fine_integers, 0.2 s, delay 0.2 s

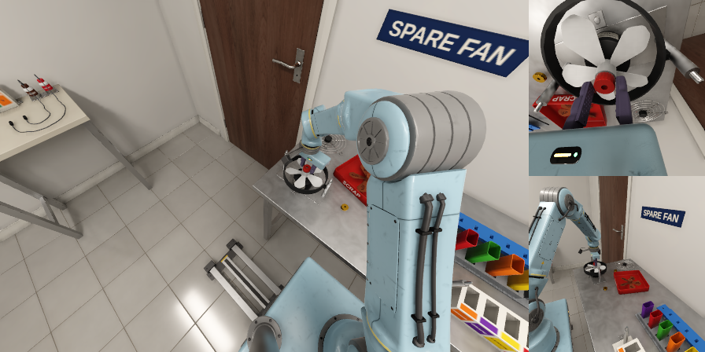R 409 411 106, -1 1 -100, 6 100 1, 34. Camera -7 232 661, 42 38 -83, 67 -74 0
40870,41148,10610,-878,-31330,-125,3393

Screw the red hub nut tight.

39469,40444,10607,13762,-28205,-169,3393
